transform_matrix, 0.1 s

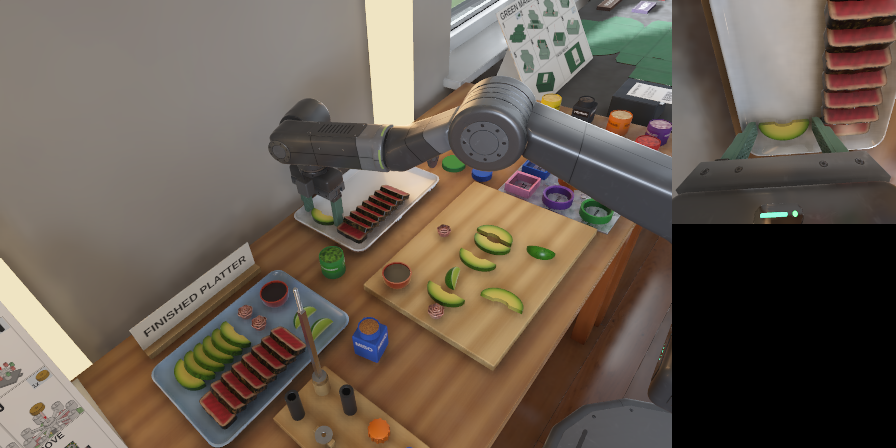R 828 99 22, 0 0 -100, -100 4 0, 78. Base. Camera 245 641 693, 53 -52 -67, -77 -63 -12
matrix: -0.042 -0.999 -0.004 0.828 -0.999 0.042 -0.002 0.099 0.002 0.004 -1.000 0.022; gripper: 0.078
base: 0.000 0.000 0.000

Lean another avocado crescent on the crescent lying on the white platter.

matrix: -0.041 -0.999 -0.004 0.828 -0.999 0.041 -0.002 0.100 0.002 0.004 -1.000 0.024; gripper: 0.083
